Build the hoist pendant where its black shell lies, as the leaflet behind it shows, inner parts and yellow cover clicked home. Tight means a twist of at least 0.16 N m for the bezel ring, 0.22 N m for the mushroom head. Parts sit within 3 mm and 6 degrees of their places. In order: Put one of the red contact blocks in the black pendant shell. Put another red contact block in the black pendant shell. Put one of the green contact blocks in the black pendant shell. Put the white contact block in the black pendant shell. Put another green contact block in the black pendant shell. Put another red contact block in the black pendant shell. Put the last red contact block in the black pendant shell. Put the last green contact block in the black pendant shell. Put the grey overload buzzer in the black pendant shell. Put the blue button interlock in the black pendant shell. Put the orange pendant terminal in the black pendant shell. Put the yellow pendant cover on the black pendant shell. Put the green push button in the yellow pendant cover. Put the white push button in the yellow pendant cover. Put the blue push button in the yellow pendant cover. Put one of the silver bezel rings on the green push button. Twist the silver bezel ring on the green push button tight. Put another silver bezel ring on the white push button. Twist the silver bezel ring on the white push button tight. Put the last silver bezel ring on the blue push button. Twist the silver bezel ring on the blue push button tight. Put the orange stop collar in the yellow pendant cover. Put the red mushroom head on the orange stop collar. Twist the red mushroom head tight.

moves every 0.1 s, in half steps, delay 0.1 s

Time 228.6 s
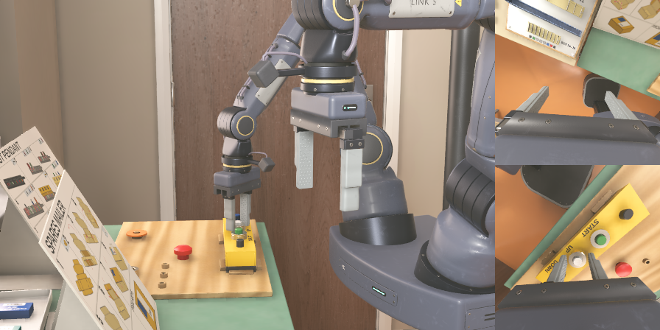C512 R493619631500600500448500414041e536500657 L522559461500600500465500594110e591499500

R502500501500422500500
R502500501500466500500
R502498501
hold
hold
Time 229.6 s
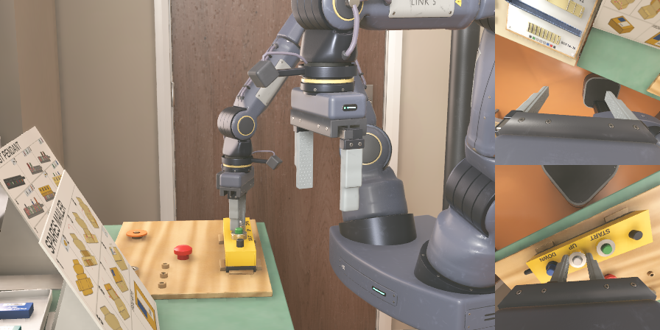C512 R493619631500600500462500408033e536501658 L522559461500600500465500594110e591499500

R502498501500616500500
R502498501500618500500
R502498501500618500500
R502498501500616500500
R500498500500618500500
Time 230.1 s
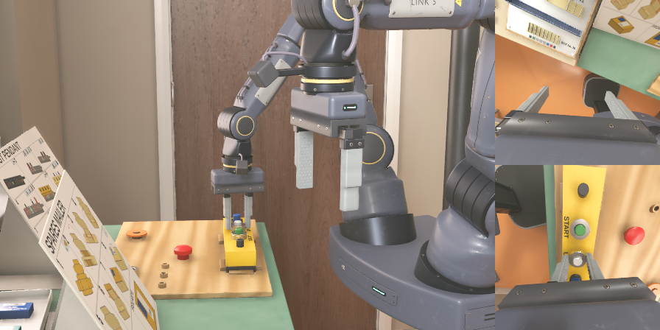C512 R493619631500600500401500490033e536500656 L522559461500600500465500594110e591499500

R500498500500616500500
R500498500500616500500
R500498500500616500500
R500498500500618500500
R500498500500620500500e503500499
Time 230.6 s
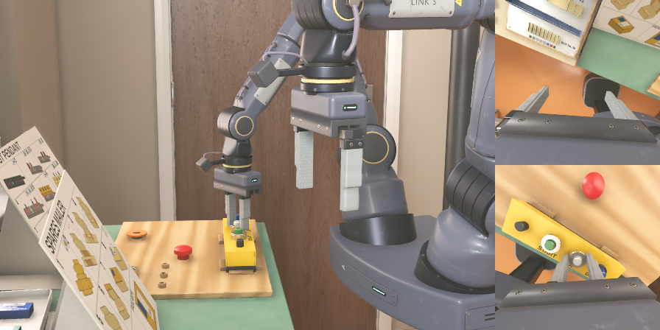C512 R493619631500600500443500582033e536499654 L522559461500600500465500594110e590499500

R502500501499618502500
R502500501499618502500
R500498500500616500500
R500498500500616500500
R500498500500618500500
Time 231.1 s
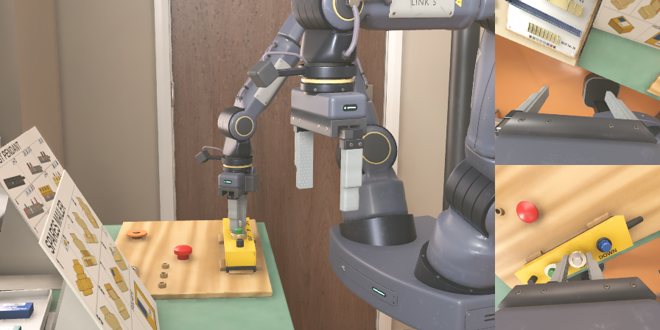C512 R493619631500600500546500589033e537499652 L522559461500600500465500594110e590500500

R502500501500616500500
R502500501499616502500
R502498501499616502500
R502498501500618500500
R502498501500616500500
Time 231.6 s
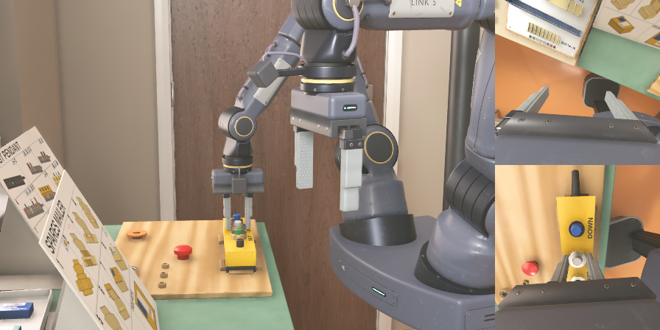C512 R493619631500600500600500501033e537498650 L522559461500600500465500594110e590500500

R502498501500616500500
R502498501500612500500
R502498501500580500500
R502498501500532500500
R502498501500506500500
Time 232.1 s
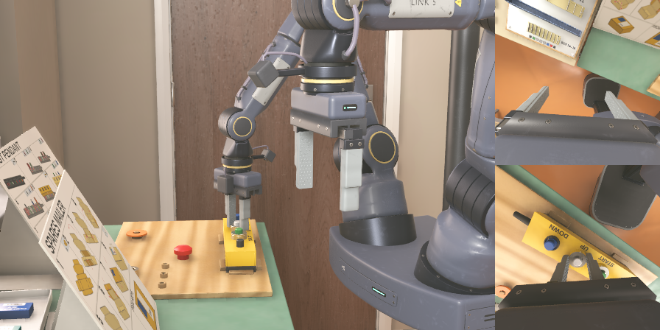C512 R493619631500600500565500424033e537498647 L522559461500600500465500594110e591500500

hold
R502498501500500500510
R502498501500500500508
hold
hold
R502498501499496502500
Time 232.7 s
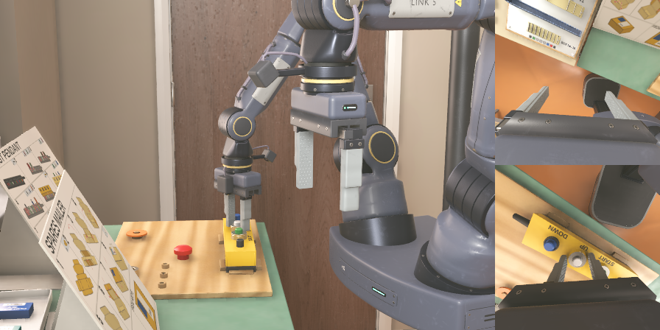C512 R493619631500600500564500423041e537498647 L522559461500600500465500594110e591499500

R502500501499460502500
R502500501500414500500
R501500503501388498500
R501498503500382500500
R502498501500380500500
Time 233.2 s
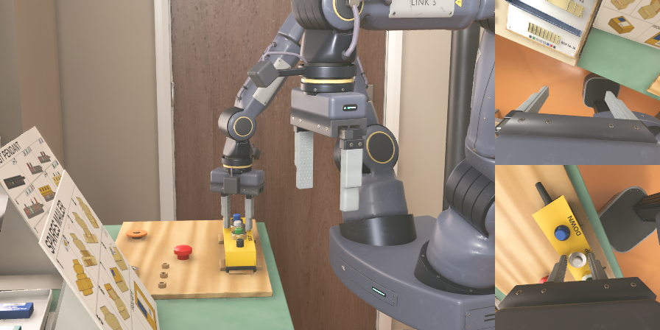C512 R493619631500600500594500466041e537498648 L522559461500600500465500594110e591500500

R502500501500378500500
R500500500500382500500
R502500501500380500500
R502498501500380500500
R502498501500380500500
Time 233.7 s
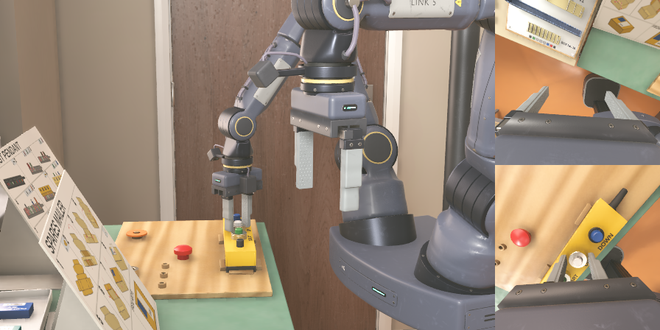C512 R493619631500600500565500576041e537499651 L522559461500600500465500594110e590500500

R502498501500380500500
R502500501500384500460
R502500501500418500500
R501498503500468500500
hold
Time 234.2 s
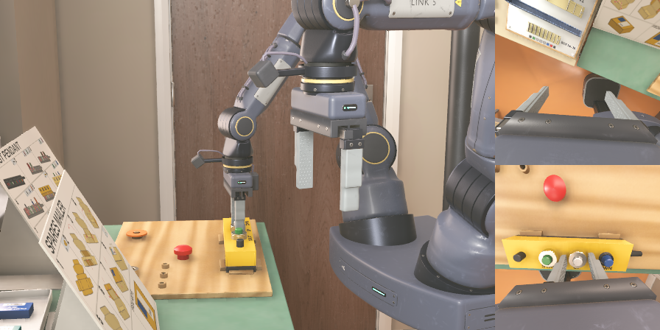C512 R493619631500600500480500598034e536499653 L522559461500600500465500594110e590500500

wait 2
R502498501500502500500
R502498501500532500500
R502498501500570500500
R502498501500592500500
R502498501500598500500
